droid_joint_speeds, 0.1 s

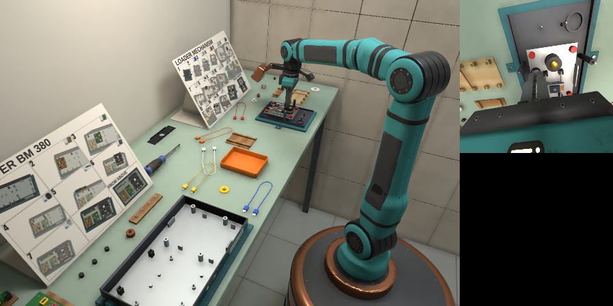R joints 11 -2 108 0 74 -42, 615 -105 906, 0 0 -100, -52 85 0, 5. Base. Camera -303 898 1613, 64 -49 -59, -60 -80 0

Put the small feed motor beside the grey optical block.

[0.01, 0.00, 0.01, 0.00, -0.01, -0.01, 1.00, 0.000, 0.000, 0.00]
